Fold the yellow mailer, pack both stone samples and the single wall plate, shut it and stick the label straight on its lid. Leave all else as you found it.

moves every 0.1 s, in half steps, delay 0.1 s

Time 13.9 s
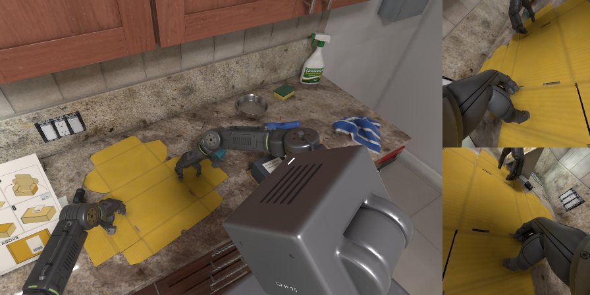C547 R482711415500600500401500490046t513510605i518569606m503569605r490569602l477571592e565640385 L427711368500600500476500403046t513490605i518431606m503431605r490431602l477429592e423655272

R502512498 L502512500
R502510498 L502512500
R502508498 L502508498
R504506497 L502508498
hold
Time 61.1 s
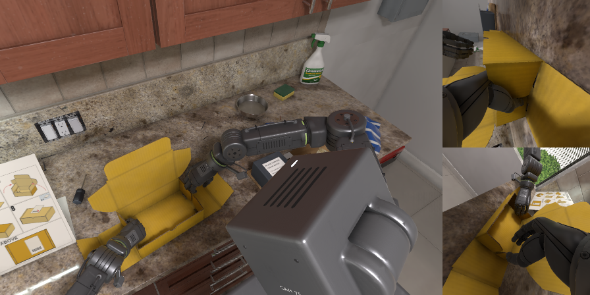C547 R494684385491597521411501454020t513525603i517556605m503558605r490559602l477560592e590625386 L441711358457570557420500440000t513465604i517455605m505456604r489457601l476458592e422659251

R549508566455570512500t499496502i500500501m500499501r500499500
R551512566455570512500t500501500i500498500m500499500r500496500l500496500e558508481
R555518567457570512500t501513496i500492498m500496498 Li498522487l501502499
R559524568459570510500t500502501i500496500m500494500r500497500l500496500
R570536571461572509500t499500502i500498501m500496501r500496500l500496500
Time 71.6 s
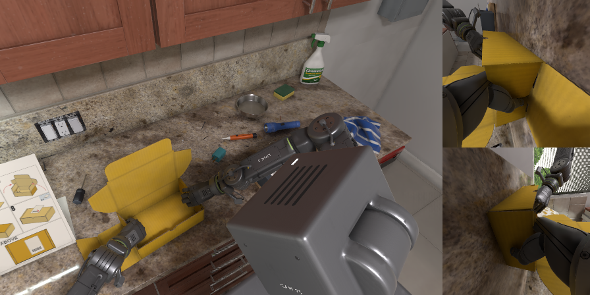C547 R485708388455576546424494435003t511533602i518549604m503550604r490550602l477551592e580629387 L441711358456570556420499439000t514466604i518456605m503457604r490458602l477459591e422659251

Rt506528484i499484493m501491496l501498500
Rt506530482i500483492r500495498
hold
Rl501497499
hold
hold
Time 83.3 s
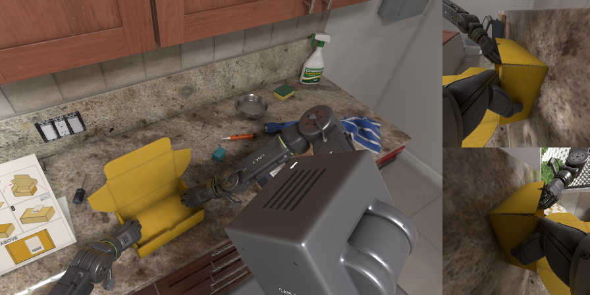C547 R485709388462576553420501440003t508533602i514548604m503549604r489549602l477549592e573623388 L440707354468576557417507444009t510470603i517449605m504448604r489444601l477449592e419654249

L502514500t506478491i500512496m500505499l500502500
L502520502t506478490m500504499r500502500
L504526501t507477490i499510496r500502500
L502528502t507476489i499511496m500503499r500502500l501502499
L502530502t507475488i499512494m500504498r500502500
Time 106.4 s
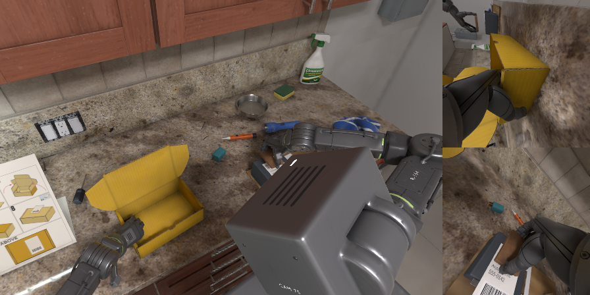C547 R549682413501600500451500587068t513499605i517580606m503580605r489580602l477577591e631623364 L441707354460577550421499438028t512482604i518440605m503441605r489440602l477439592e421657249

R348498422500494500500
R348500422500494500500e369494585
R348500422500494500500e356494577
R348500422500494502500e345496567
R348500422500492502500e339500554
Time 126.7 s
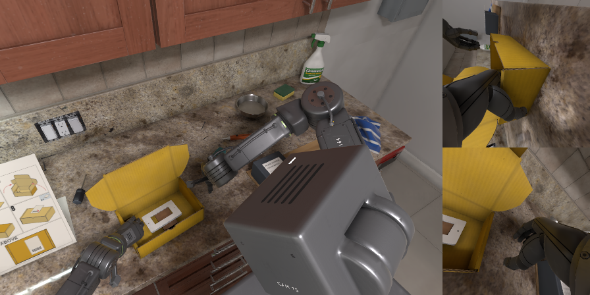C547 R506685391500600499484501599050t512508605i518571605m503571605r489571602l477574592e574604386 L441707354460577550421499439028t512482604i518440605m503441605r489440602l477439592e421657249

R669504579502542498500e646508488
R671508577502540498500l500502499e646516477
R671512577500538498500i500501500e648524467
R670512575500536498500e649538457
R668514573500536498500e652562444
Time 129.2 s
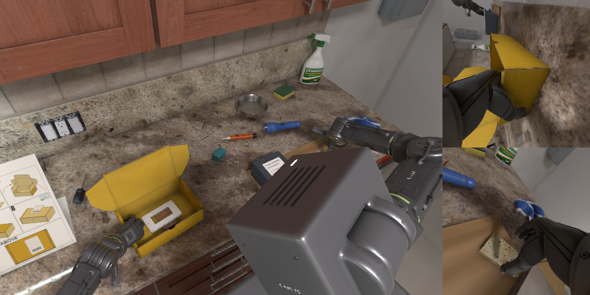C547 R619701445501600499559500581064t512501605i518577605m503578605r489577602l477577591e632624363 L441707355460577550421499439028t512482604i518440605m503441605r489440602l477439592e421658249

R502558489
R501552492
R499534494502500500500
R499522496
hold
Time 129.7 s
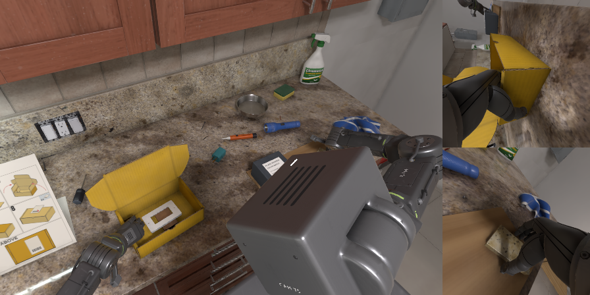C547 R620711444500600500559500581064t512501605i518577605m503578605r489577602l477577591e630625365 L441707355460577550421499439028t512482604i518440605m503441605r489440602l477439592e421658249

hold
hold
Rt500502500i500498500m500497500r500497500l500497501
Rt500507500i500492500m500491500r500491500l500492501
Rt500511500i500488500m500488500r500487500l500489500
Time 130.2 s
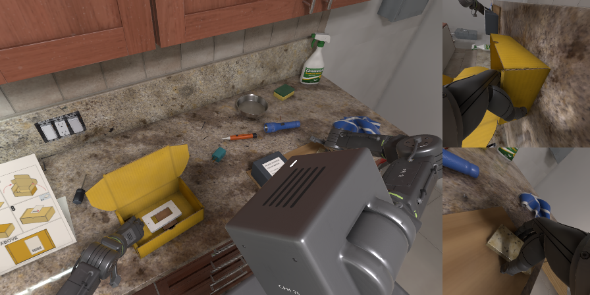C547 R619711444500600501559499581064t512501605i518576605m503578605r489576602l477574592e629625366 L441707354460577550421499439028t512482604i518440605m503441605r489440602l477439592e421658249

Rt500512500i500488500m500488500r500489500
Rt501512500i500495500m500495500r501500500
Rt501501500i500495500m500495500r500504500l499501499
Rt501499500i500495500m500501500l499500500
Rt501505500i500497500m500499500r500499500l500499500
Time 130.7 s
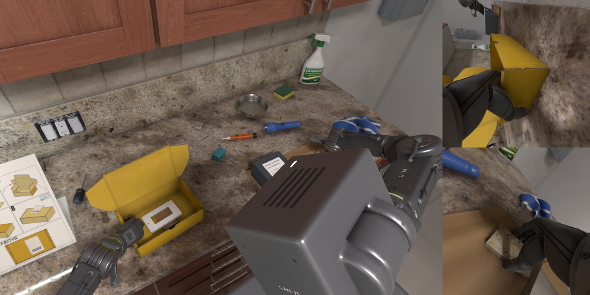C547 R619711444500600501559499581048t512507605i518567606m503566605r490569602l477565592e629625366 L441707354460577550421499439028t512482604i518440605m503441605r489440602l477439592e421658249

Rt501517498i500493499m500497499
Rt502528496i500488498m500493499r500497500
Rt502528495i500486498r500496500
R502498498t502528494i499484497m500490498l500498500
R502490498i499483497m500489498r500496500l500497500
R502472498
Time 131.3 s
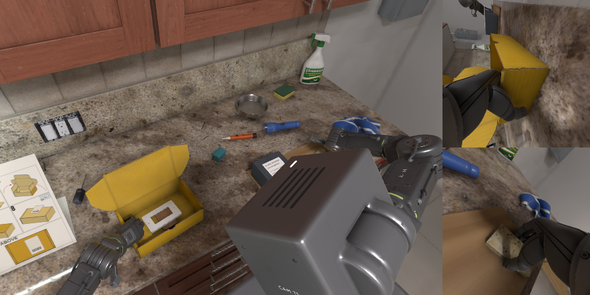C547 R619711444500600501559499581044t513510604i518567605m503567605r489567602l477563592e629625366 L441707354460577550421499439028t512482604i518440605m503441605r489440602l477439592e421658249

R500446498t501528494
R499414496
R497396496
R499414494
R499446496
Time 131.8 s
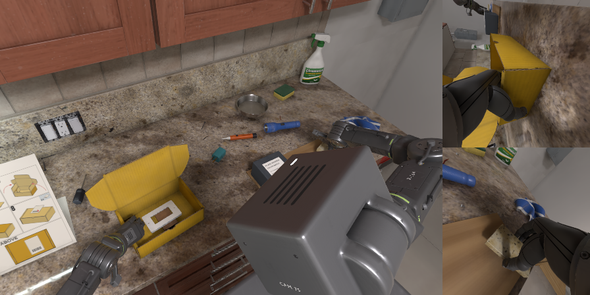C547 R620701444500600501559499581044t513509605i517567605m503566605r489566602l477561592e634624361 L441707355460577550421499439028t512482604i518440605m503441605r489440602l477439592e421658249

hold
hold
Rt499528494r500496499
hold
hold
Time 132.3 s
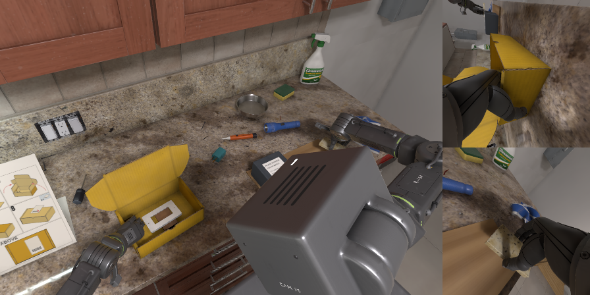C547 R620695444500600500559500581044t513509605i517566605m503566605r489566602l477561592e635624359 L441707355460577550421499439028t512482604i518440605m503441605r489440602l477439592e421658249

hold
R457480477500498500500
R413464459500496500500
R373458440500488500500
R353464431500482500500
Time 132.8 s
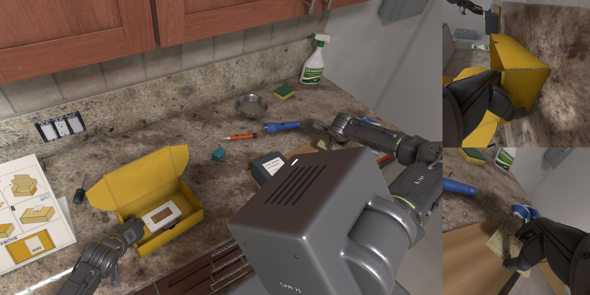C547 R613692441500600500558500581044t512509605i517566605m503566605r489566602l477561592e636624358 L441707355460577550421498439028t512482604i518440605m503441605r489440602l477439592e421658249

R346474426500474500500
R344482427500470500500
R344488425500468500500
R344490425498466500500
R344490425498466500500e447484554 Le500500500
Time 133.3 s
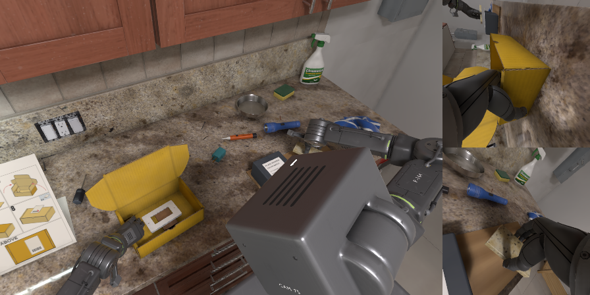C547 R587688429501600501546499589044t512509605i517566605m503566605r489566602l477561592e633623362 L441707355460577550421499439028t512482604i518440605m503441605r489440602l477439592e421658249

R344490425498466500500e434482561
R344488425500466500500e421480567
R344488425500466502500e409478568
R344490423498466502500e395472568
R344490423498466502500e378462567
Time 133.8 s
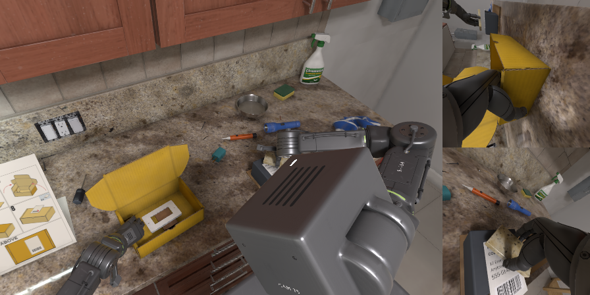C547 R557687416501600501525499597044t512509605i517566605m503566605r489566602l477561592e621620373 L441707355460577550421499439028t512482604i518440605m503441605r489440602l477439592e421658249

R344490425498466500500e367458563
R344488425500466500500t499528493m501490497r501497500e354450555
R346490424500466500500e337436542
R346490424500466500500e332436529
R348492426500464500500e338454515
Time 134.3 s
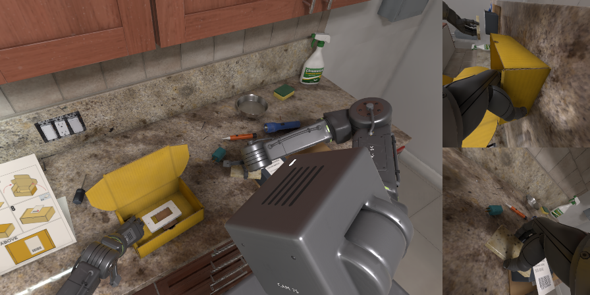C547 R524685400500600501501499600044t510509604i517566605m503566605r490566602l477561592e590609386 L441707355460577550421499439028t512482604i518440605m503441605r489440602l477439592e421658249

R346492426500460500500e344462502
R346496426498454502500e352470490
R346500426498450502500t502529494i500485497r500496499e361480483
R347502428498446502500e370494477
R347504428500446500500e382516477
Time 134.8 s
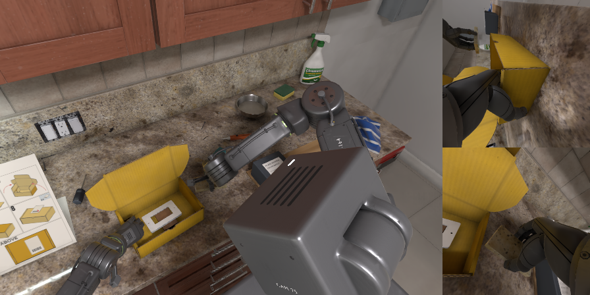C547 R494685387501600501473500596044t510509604i518566605m503566605r490566602l477561592e561603384 L440707354460577550421499439028t512482604i518440605m503441605r489440602l477439592e421658249

R349512430500446500500e387532474
R358528432500450502500t503529494e393544471
R388568445498460502500e410576476
R423602459498472502500e441614486
R459610477e473628495
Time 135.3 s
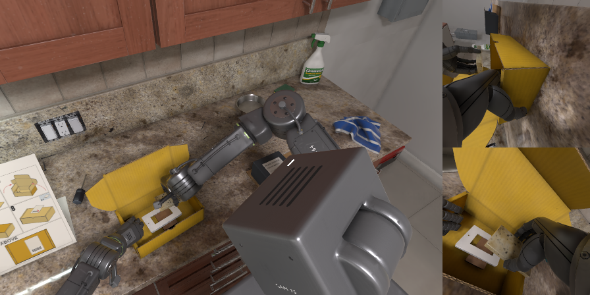C547 R467691374501600500444500583044t511509604i518566605m503566605r490566602l477561592e542613380 L440707354460577550421499439028t512482604i518440605m503441605r489440602l477439592e421658249

R484598489
R497572496
R502550500
R504530499
R502518500t502522496i500489498m500493498r500498500
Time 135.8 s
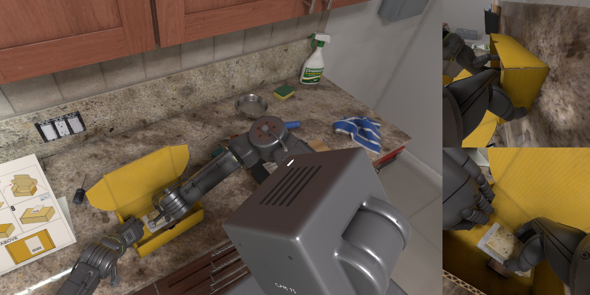C547 R463707372501600500440501580044t511509604i518566605m503566605r490566602l477561592e540628379 L440707354460577550421499439028t512482604i518440605m503441605r489440602l477439592e421658249

R504510501t501508500i500496500m500497500r500499500
Rt500499500i500501500m500501500r500501500l500501500
Rt500499500i500501500m500501500r500501500l500502500
Rt500499500i500502500m500502500r500502500l500503500
Rt500498500i500502500m500502500r500503500l500503500
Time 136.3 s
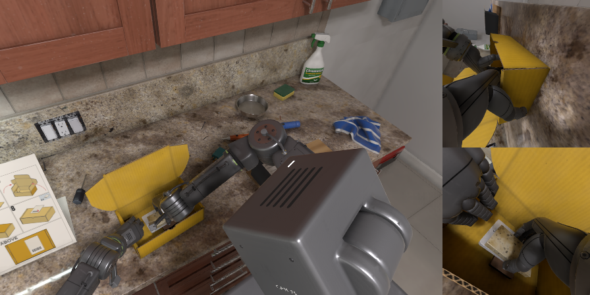C547 R464709372501600500440500580048t511506604i518567605m503567605r489567602l477562592e540629379 L440707354460577550421499439028t512482604i518440605m503441605r489440602l477439592e421658249

Rt500496500i500505500m500505500r500506500l500507500
Rt501494500i500508500m500508500r500509500l500513500
R502498500t501496500m500507500r500507500
Rt501499500
Rl500502499
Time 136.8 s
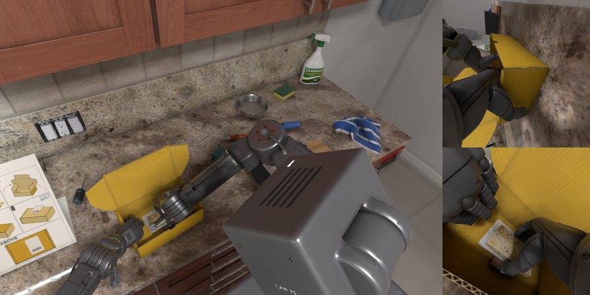C547 R464709372500600500440500580061t512501604i518575606m503575605r489576602l477576591e540629379 L440707354460577550421499439028t512482604i518440605m503441605r489440602l477439592e421658249

hold
Rt500501500l500503499
hold
hold
hold
hold
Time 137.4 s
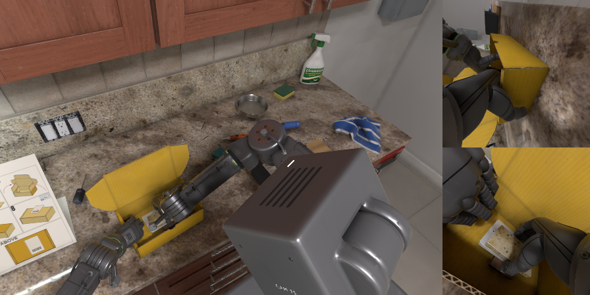C547 R463709372500600500440500580062t512502604i518576606m503576605r489577602l477578591e540629379 L440707354460577550421499439028t512482604i518440605m503441605r489440602l477439592e421658249

R506498499
hold
hold
R504500501
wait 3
R502478500 L506464497t501498501i500501500m500501501r500501500l500501500
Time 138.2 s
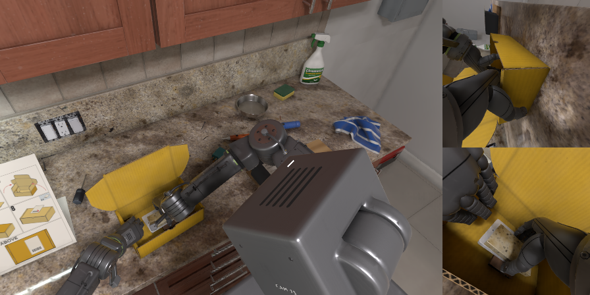C547 R464709373500600500440500580062t512502604i518576606m503576605r489577602l477578590e540629379 L440707354460577550421499439028t512482604i518440605m503441605r489440602l477439592e421658249

R502456498 L507428493500498498500t501496499i500503499m501500500
R502428498e507456507 L504398491498488488500t501499500i500501500m500501500
R506410499t500502500i500499500m500499500r500499500l500499501e512444510 L502390487496474476500
R515400503498500502500e529436513 L498406488493458463500r500499500
R527400513495498507500t500504500i500498500m500497500r500497500l500498501e551440521 L492426489491444451500i500499500l500499500
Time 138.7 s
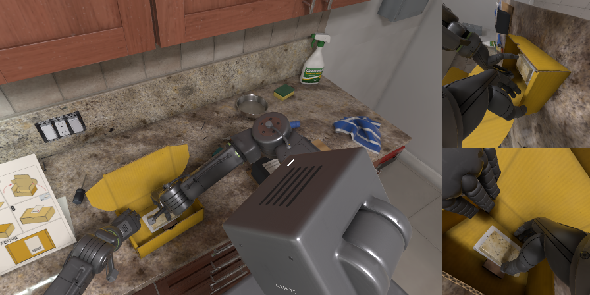C547 R464697373500600500440500580060t513503604i518576606m503576605r489576602l477577591e543621381 L440691353463581545428505431026t513480604i518442605m503442605r489441602l477440592e419652247

R547416526490494512500t500504500i500499500m500499500r500496500l500497501e583448530 L490448490490436443500m500499500
R568432538485492517500t500511500i500495500m500497500r500494500l500495501 L486460490487434439500
R584450548482490522500t500505500i500496500m500495500r500496500l500494500 L488468490487432439500
R591460554480488524500t500505500i500494500r500495500 L486470490489432439500
R596466556480488524500t500503500i500496500m500495500r500495500l500496500 L486472488489432439500
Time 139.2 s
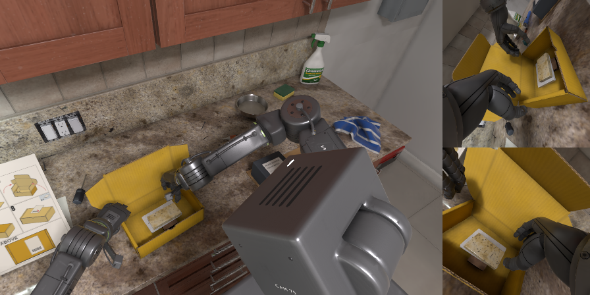C547 R475684379489599491436500577046t513511604i518570606m503570605r489570602l477570592e564615387 L438684350483595525469519407027t513480604i518441605m503441605r489440602l477439592e419653246

R596468556480488524500t500504500i500495500m500495500r500495500l500495500e655498504 L482476489489432439500
R594468558478490526500i500495500m500495500r500495500l500495500e651498493 L479476487489432439500
R589468563475496529500t500503500i500495500m500495500r500495500l500495500e637498483 L475478488489432439500t500501500
R574470572471504532500t500503500i500494500m500495500r500495500l500496500 L472478489491434439500
R560470583467516532500t500503500m500495500 L468478490492434436500
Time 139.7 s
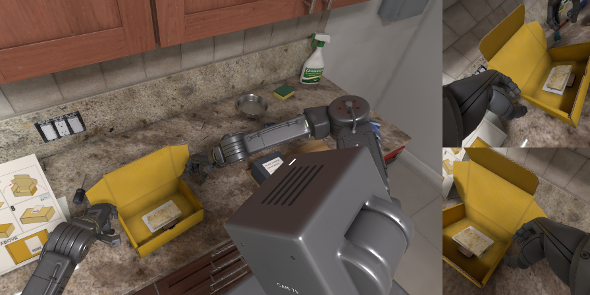C547 R491678389475594477432500574035t513516604i518563606m503564605r490563602l477564592e587614387 L435680348510598517515515402027t513480604i518441605m503441605r489440602l477439592e419653245

R543472590463524533500t500505499i500497499m500498499 L456476492496436436500
R529474594461532533500t501513497i500493498m500497499 L440476495500438433500
R519476594459536534500t500500501i500499500m500499500 L416474499510440431500
R511478594461536533500t500505500i500497500m500498500 L394472509518444432500
R488482588467532528500t499494502i500503501m500500501 L385472529521448435500
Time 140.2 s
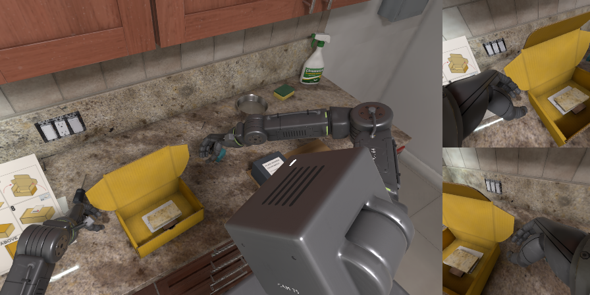C547 R497673408448576461447507584023t513523604i518557605m503559605r490560602l477562592e601617383 L424674348546583530559497420027t513481604i518441605m503441605r489440602l477439592e420653241

R465486577474524523500 L389474551522456443500
R452490558484516513500t500496500m500501500 L420482563517470460500
R454494539 L453490564510482478500
R469496520496504503500 L480496546
L496496525
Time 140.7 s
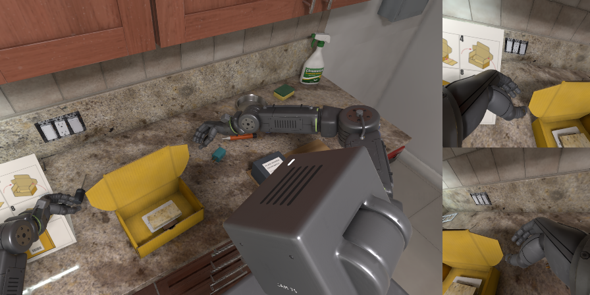C547 R490671419437566459455513588027t513519604i518559605m503559605r490560602l477562592e596621385 L409671358558566548572486432027t513481604i518441605m503441605r489440602l477439592e420656248

hold
hold
hold
R500500498
Re494494501 Le500500502
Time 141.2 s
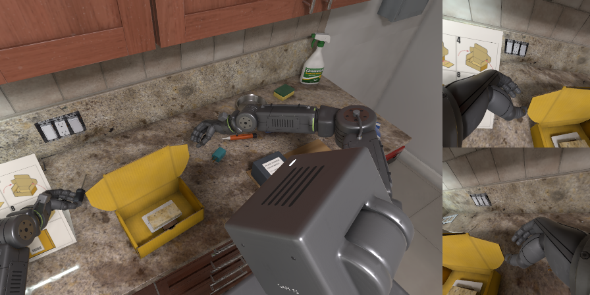C547 R489670420437565459455513589027t513519604i518559605m503560605r490560602l477562592e593621386 L409671360558565549572486432027t513481604i518441605m503441605r489440602l477439592e421657252

hold
R490498490t500502500i500499500r500499500l500499500 L511498506t500498500i500502500r500501500l500501500
R471498477t500507499i500496499m500499500 L528498519t500493499i500504499m500502500
R455498466t500504500i500495500m500496500r500495500l500495500 L542500531t500496500i500505500m500505500r500505500l500505500
R448498461t500503500i500496500r500495500l500495500 L550500538t500497500r500505500
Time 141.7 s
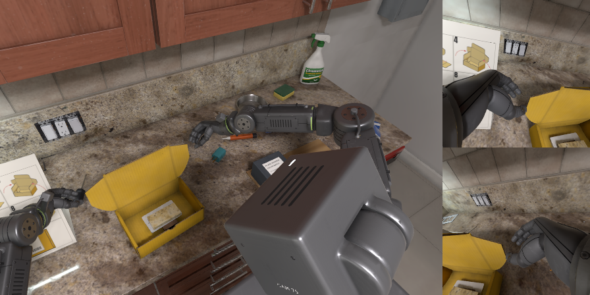C547 R487671418437565459455513589022t513523604i518557605m503559605r490559602l477561592e592620386 L411671362558565549572487432022t513477604i518444605m503442605r489441602l477440592e421657252

R452500462t500502500i500497500m500496500r500495500l500495500 L547500534t500498500i500503500m500505500r500505500l500505500
R466498470t500502500i500496500m500496500r500495500l500495500 L537498526t500497500i500505500m500505500r500505500l500505500
R480498479t500502500i500496500m500496500r500495500l500496500 L525496514500500500500m500505500r500504500
Rt500502500m500495500r500497500l500497500 Lt500497500
R497498492t500503500 L508498501t500497500
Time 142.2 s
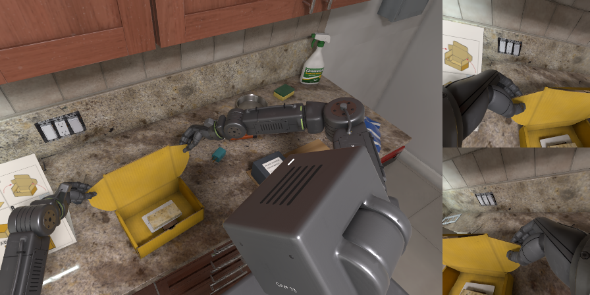C547 R479671413437565459455513589013t513526604i518551605m503552605r490551602l477553592e586616387 L418671368558565549572486432011t513474604i518450605m503450605r489449602l477447592e422659257

Rt500499500m500501500 Lt500497499i500503499
Rt500504499i500497499m500500499r500495500l500495500 L502500500t499500500i500502500m500502500r500502500l499502500
Rt500501500i500499500m500498500r500498500l500498500 Lt500497500i500504500m500505500r500505500l499504500
Rt500503501i500496501m500496501r500495500l500495500 Lt500498501r500505500l500505500
Ri500497501m500496501r500494500l500495500 Lt500497501i500505500m500505500r500505500l500505500
